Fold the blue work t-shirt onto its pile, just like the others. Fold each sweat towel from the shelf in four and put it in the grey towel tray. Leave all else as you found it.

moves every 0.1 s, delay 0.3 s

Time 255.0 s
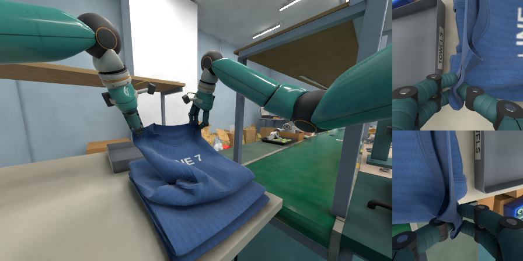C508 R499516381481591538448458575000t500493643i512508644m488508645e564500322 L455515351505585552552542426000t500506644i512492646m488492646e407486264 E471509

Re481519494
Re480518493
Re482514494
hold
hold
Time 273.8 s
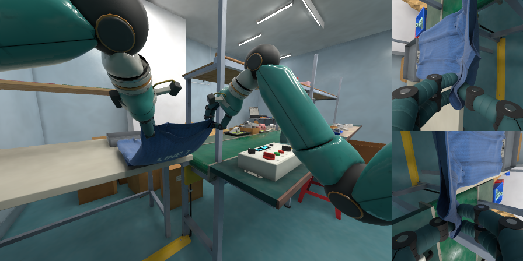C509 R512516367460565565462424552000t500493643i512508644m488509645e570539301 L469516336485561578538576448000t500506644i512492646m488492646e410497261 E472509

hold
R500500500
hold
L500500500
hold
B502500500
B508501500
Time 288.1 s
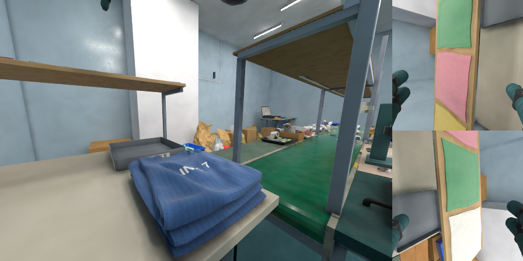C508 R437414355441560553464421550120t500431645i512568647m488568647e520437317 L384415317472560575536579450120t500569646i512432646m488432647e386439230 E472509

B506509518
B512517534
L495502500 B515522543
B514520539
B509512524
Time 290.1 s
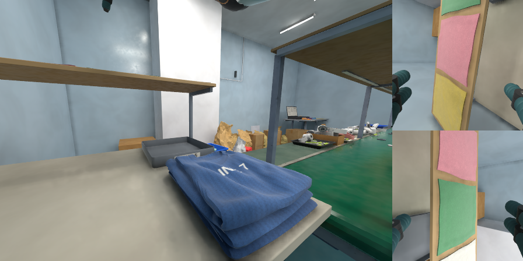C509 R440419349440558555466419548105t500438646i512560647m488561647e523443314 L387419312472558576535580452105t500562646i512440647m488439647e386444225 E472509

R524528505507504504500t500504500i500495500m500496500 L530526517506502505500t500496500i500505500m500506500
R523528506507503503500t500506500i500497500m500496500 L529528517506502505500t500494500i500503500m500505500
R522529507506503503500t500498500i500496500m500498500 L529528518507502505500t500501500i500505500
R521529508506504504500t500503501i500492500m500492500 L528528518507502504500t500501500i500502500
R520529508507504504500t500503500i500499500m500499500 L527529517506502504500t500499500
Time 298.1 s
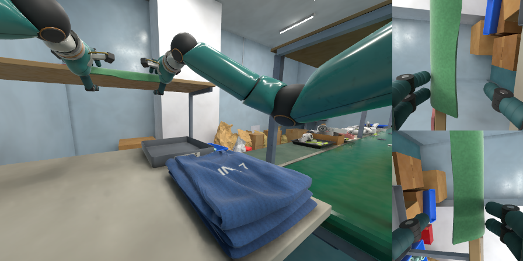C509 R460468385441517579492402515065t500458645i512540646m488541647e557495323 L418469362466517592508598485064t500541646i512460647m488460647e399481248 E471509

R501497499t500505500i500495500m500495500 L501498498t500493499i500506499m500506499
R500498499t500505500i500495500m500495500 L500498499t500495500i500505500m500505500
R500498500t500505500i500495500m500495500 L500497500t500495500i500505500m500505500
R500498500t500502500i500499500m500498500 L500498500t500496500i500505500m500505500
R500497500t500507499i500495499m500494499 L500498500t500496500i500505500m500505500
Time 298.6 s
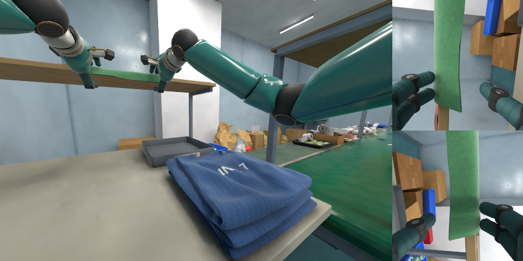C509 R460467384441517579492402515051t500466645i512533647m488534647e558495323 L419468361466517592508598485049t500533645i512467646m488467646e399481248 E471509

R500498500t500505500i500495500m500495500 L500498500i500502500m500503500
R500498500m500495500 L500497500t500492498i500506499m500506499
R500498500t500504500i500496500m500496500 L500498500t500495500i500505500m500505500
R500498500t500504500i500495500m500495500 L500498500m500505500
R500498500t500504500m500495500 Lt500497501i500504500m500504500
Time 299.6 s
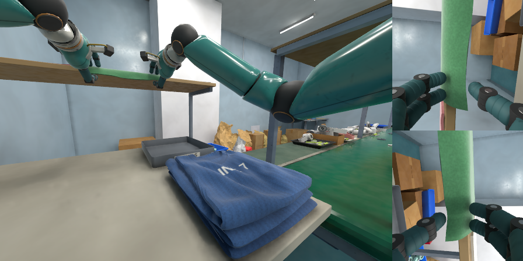C509 R460464384441517579492402515025t500478645i512521646m488520646e557493324 L419465361466517592508598485024t500521645i512479646m488480646e399479248 E472509

R500497500t500504500i500496500m500495500 L500498500t500496500i500504500m500505500
R500497500t500504500i500496500m500495500 L500498500t500496500i500504500m500505500
R500498500t500504500i500496500m500495500 L500498500t500496500i500505500m500505500
R500498500t500504500i500496500m500495500 L500497500t500495500i500505500m500505500
R500498500t500504500i500496500m500495500 Lt500495500i500506500m500505500
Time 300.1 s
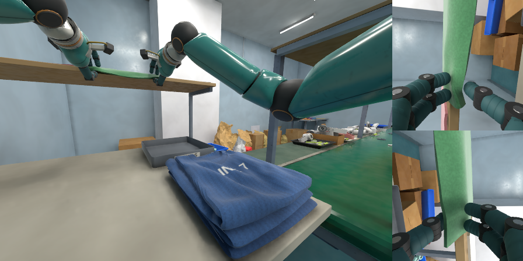C509 R460463384441517579492402515013t500484645i512515646m488513647e557492324 L419464361466517592508598485013t500515645i512484647m488486647e399479248 E472509

Rt500504500i500495500m500495500 L500499500t500495500i500507499m500505500
Rt500504500i500495500m500495500 Lt500494500i500508499m500506500
Rt500504500i500495500m500494500 Lt500494500i500508499m500506500
Rt500505500i500495500m500493499 Lt500493499i500507499m500507499
Rt500506500i500494500m500492499 Lt500498499i500508499m500508499
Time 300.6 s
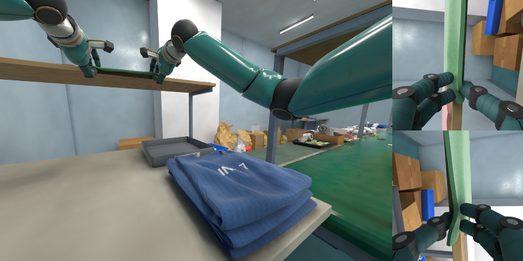C509 R460462384441517579492401515002t500489646i512509647m488508648e557492324 L419463361466517592508598485002t500510647i512489648m488492648e399478249 E472509

Rt500502499i500493499m500496498 Li500509498m500504498
Ri500492499 Lt500493497i500505497m500506497
Rt500511496i500493497m500490496 Lt500486494i500508495m500510495
Rt500517493i500490495m500486494 Lt500481492i500512494m500514494
Rt500522490i500487493m500482492 Lt500480490i500515493m500516492
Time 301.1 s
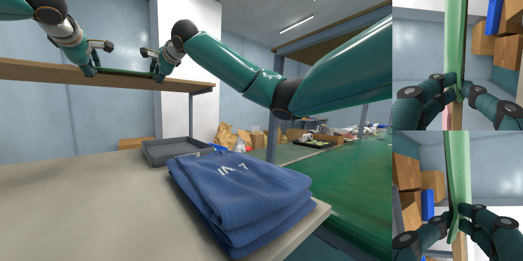C509 R460462384441517579492401515001t500488647i512505648m488507648e557492324 L419463361466517592508598485001t500511647i512492648m488493648e399478249 E471509

hold
R501500499 L501499498
R503498495 L502497495
R505496491499500499500 L504495492499500499500e497494497
R506493488498500499500 L506493488498500499500e497492497
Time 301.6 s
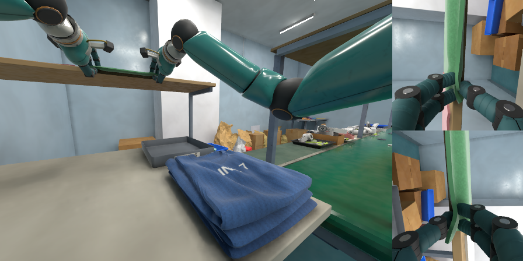C509 R460462384441517579492402515000t500489647i512506648m488506648e557492324 L419463361466517592508598485000t500509647i512492648m488494648e399478249 E471509

R508492486498500499500 L508491485498500499500e497493498
R509493482498500498500 L509493483498500498500e496494498
R511492480498500498500 L510492481497500498500
R512490478497501498500 L512490478497500499500
R512493476496500498500 L513492476497500498500
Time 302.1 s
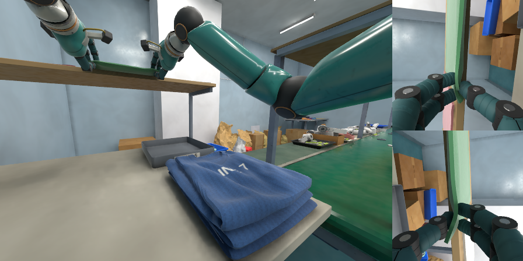C509 R464459377441521578490402518000t500489647i512506648m488506648e559491324 L423460354466521592510598482000t500509647i512492648m488494648e397475247 E471509

R513494474496500498500e508490501 L513494475496499497500
R514494474495500497500 L513494474495499497500
R513494474495500497500 L514494474495500497500
R512496474494500497500 L514497475494500497500m500516493
R512497475494500497500 L512497476494500498500
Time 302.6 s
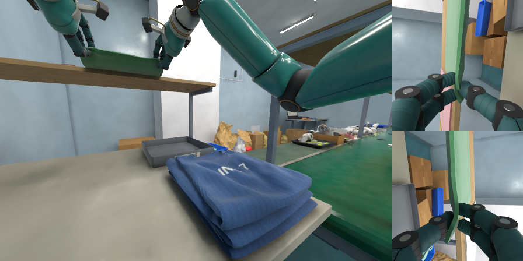C509 R471455364443528577486404525000t500489647i512505647m488506648e563486325 L430455341467528590514596476000t500509647i512492648m488494648e396471246 E472509

R511499477495500497500 L511499477495500498500
R508503478495500497500 L509503478495500497500e499495499
R506509479495500497500 L507509479494500497500e497498497
R503516479494500497500 L504516479495500497500e497504496
R501522480494500497500 L502522480495500497500e494510494
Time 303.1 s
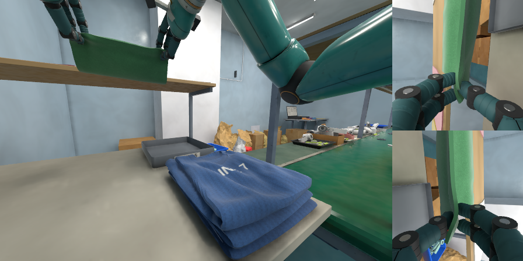C509 R478455351444538574481408534000t500489647i512505647m488506648e563482326 L436455328469538587519592467000t500509647i512492648m488494648e396469246 E471509

R499526480495500497500e502503500 L499526481495500497500e493513492
R497526483495500498500e506498500 L498526483495500497500
R496524487495500498500e502501499 L497525486495500498500
R495525489495500497500 L495525489495500498500
R494524490496500497500e496507499 L494524491495500498500
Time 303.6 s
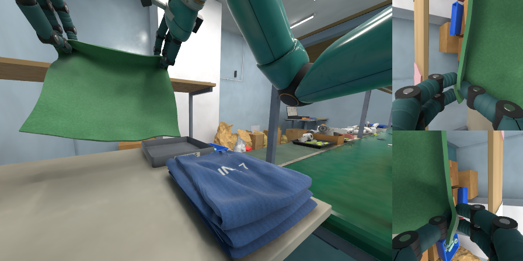C509 R478468339447548569477413543000t500489647i512505647m488505648e564483326 L437468316471548583524587457000t500509647i512493647m488494648e393474242 E472509

R494525491496500498500e500503500 L494525492496500498500
R494525491496500498500e501501500 L494525491496500498500
R493525492496500498500e498505499 L493525492496500498500
R492523493497500498500 L493524493497500498500
R493523494497500498500 L493523494497500498500
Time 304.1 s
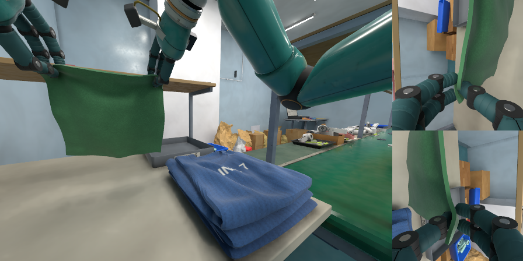C509 R475480334449555566473417549000t500489647i512505647m488505648e563486325 L434481311473555579526583451000t500509647i512493647m488494648e389481236 E472509

R494519495497500499500 L493519495497500498500
R495516496497500499500 L495516496497500499500
R496513497 L496513497498500499500
R497509499 L497509498
R498505499 L498504499
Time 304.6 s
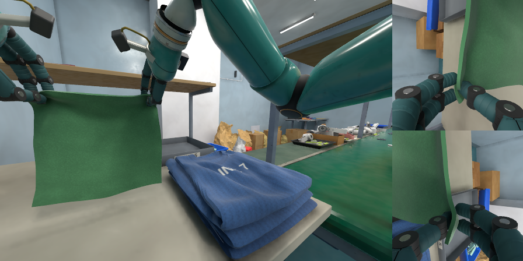C509 R472491331451560563471420553000t500489647i512505647m488505648e560491324 L431492308475560576529580447000t500509647i512493647m488494648e386488230 E472509

hold
hold
hold
hold
hold
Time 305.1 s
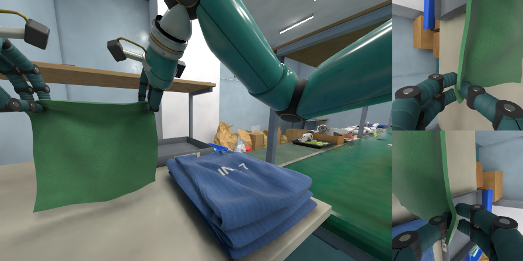C509 R471494331451560563471421554000t500489647i512505647m488505648e560493324 L430494308475561576530579446000t500509647i512493647m488494648e385489228 E471509

hold
hold
hold
hold
hold
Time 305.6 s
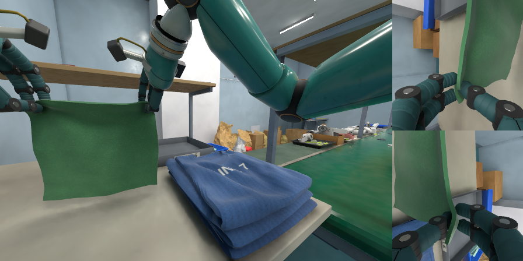C509 R471494331451560563471421554000t500489647i512505647m488505648e560493324 L430494308475561576530579446000t500509647i512493647m488494648e385489228 E471509

hold
hold
hold
hold
hold
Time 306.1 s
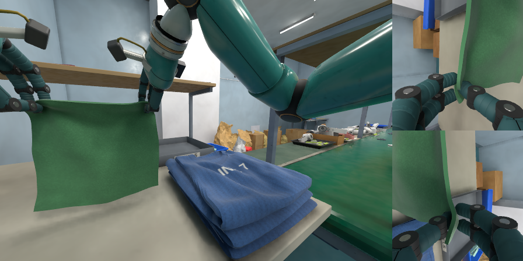C509 R471494331451560563471421554000t500489647i512505647m488505648e560493324 L430494308475561576530579446000t500509647i512493647m488494648e385489228 E472509

hold
hold
hold
hold
hold
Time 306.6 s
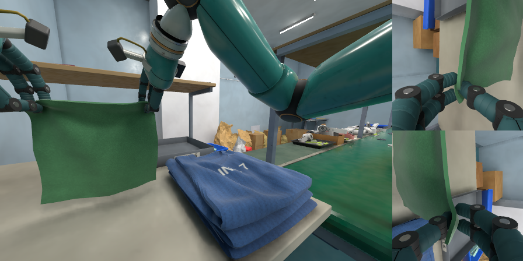C509 R471494331451560563471421554000t500489647i512505647m488505648e560493324 L430494308475561576530579446000t500509647i512493647m488494648e385489228 E472509

hold
hold
hold
hold
hold
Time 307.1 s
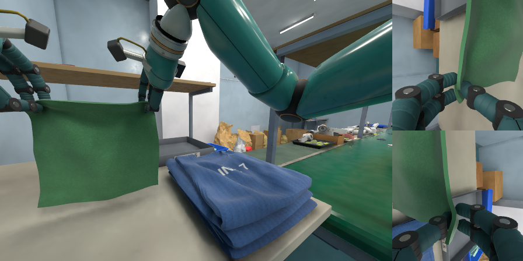C509 R471494331451560563471421554000t500489647i512505647m488505648e560493324 L430494308475561576530579446000t500509647i512493647m488494648e385489228 E472509

hold
hold
hold
hold
hold
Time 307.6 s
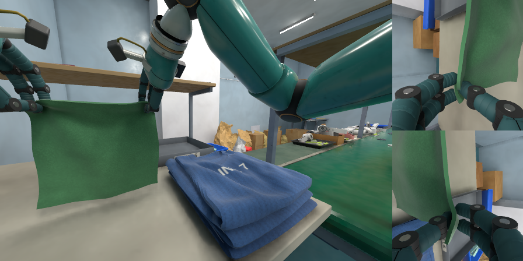C509 R471494331451560563471421554000t500489647i512505647m488505648e560493324 L430494308475561576530579446000t500509647i512493647m488494648e385489228 E472509

hold
hold
hold
hold
hold
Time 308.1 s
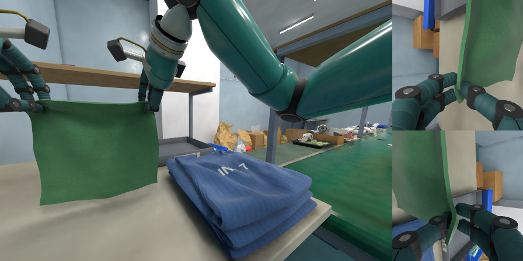C509 R471494331451560563471421554000t500489647i512505647m488505648e560493324 L430494308475561576530579446000t500509647i512493647m488494648e385489228 E472509

hold
E502500
E518500
E545500
E572500
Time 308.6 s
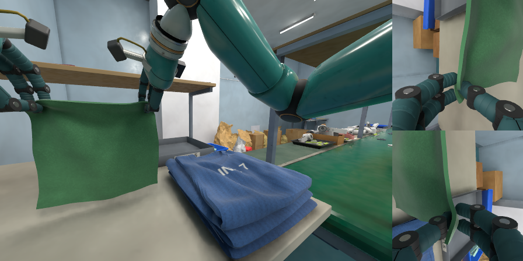C509 R471494331451560563471421554000t500489647i512505647m488505648e560493324 L430494308475561576530579446000t500509647i512493647m488494648e385489228 E472509

R500500500499500500500 E583500
E571500
hold
hold
hold
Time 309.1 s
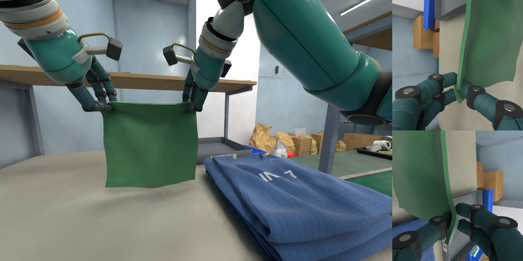C509 R494494338468561573486421560000t500489647i512505647m488505648e578493309 L449495326495561579515579441000t500509647i512493647m488494648e386490260 E490509

hold
hold
hold
hold
hold
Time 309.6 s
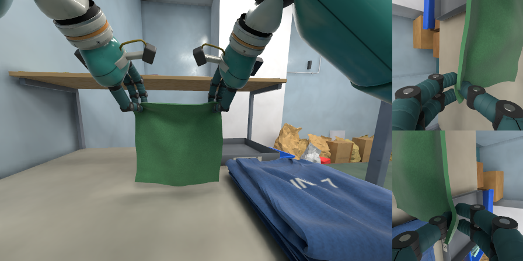C509 R510501335480561577495421561000t500489647i512505647m488505648e588500293 L463501331508561579505579439000t500509647i512493647m488494648e390496276 E494509

hold
hold
hold
hold
hold
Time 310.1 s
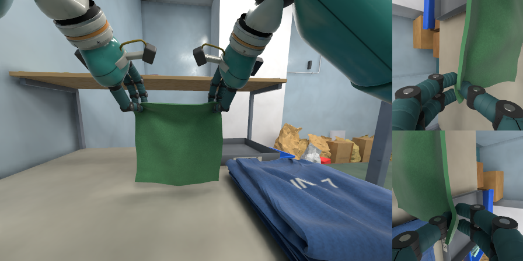C509 R510501335480561577495421561000t500489647i512505647m488505648e588500293 L463501331508561579505579439000t500509647i512493647m488494648e390496276 E494509

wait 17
R499502500 L499502500
R498504501 L498505501
R497506501 L496507501
R496508502 L496507501
R496509502 L496508502
R497509503 L496509503499500501500
R497509504 L496509504
R497509506499499500500 L497510506
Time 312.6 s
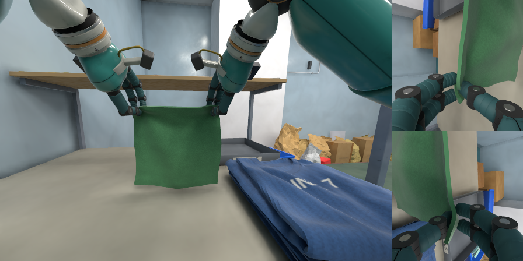C509 R509504336480561577496421561000t500489647i512505647m488505648e588502292 L461505332508561579505579439000t500509647i512493647m488494648e388498274 E494509

R498509509 L497510509499500500500
R498510512499500500500 L497510511498500499500
R498510514498500500500 L498509513
R498510514 L498509514499500500500e500500500
R499509513499500500500 L498510514498500500500
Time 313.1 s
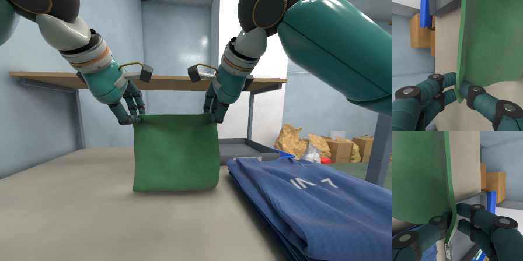C509 R507509339480562576495422562000t500489647i512505647m488505648e587504292 L460510335508562578505578438000t500509647i512493647m488494648e388500273 E494509

R499510513499500500500 L498510514
R499510513499500500500 L499510513499500500500
R499511513499500500500 L499510512499500500500
R499510512499500500500 L498510512
R499510512499500500500 L498511512499500500500
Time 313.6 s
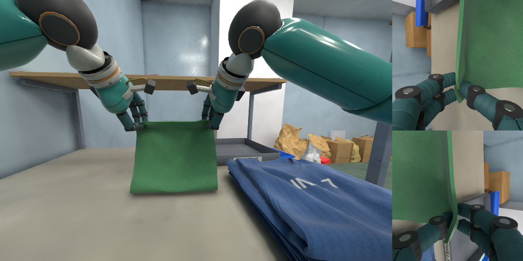C509 R506514347480564574495424564000t500489647i512505647m488505648e586506291 L459515343508564576505576435000t500509647i512493647m488494648e388502273 E494509

R499511512499500500500e499499500 L499511512
R499511512499500500500e499499500 L499511512499500500500
R500511512499500500500 L499511512
R500512511 L499512512499500499500
R499512512499500500500 L498512512499500499500
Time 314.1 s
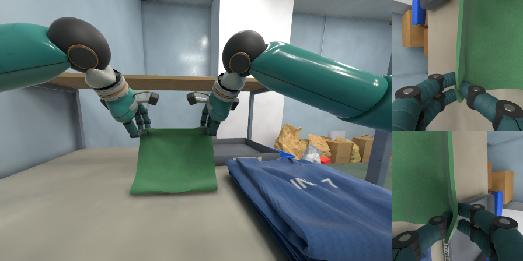C509 R506520354480566573495425566000t500489647i512505647m488505648e586507291 L459521349508566575505575434000t500509647i512493647m488494648e390504273 E494509

R499512513 L498511513499500500500
R499512514499500500500 L498512513499500500500
R499512513 L499512513499500500500
R499512511499500500500 L499513512499500500500
R499513510499500500500 L498513510499500500500
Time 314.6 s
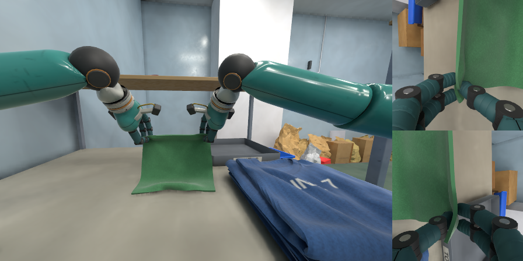C509 R507522363479567571493426567000t500489647i512505647m488505648e587504295 L460523358506567574507573432000t500509647i512493647m488494648e396501274 E494509

R500513508499500500500 L499513508
R500514505 L499514505499500500500
R500514502 L500514502500500500500
R500515499 L500515499
R501517497501500500500 L500516497502500500500
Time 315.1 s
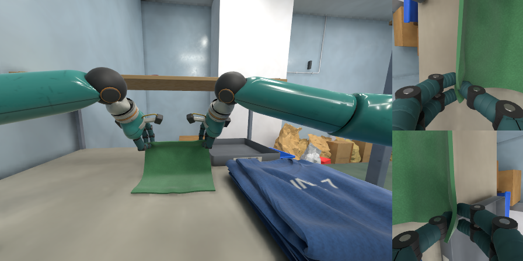C509 R507528368479568570493428569000t500489647i512505647m488505648e585506295 L459529363506569573507572431000t500509647i512493647m488494648e398503274 E494509

R501517496502500500500 L500517495e497507494
R501516494502500500500 L501516494502500500500
R501514493502500500500 L501514494
R501513492502500500500 L500514492502500500500
R501511491503500500500e506506495 L500512491503500501500
